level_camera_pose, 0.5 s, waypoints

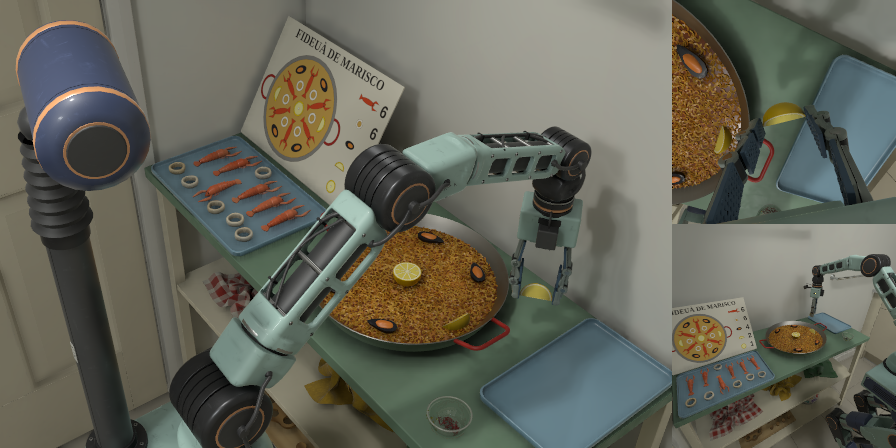R 351 1012 1120, 1 100 0, 96 -1 -28, 56. Base. Camera 1898, 0 61 79, 100 0 0
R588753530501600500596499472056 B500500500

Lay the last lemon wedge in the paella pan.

R549753559500600501598500522051
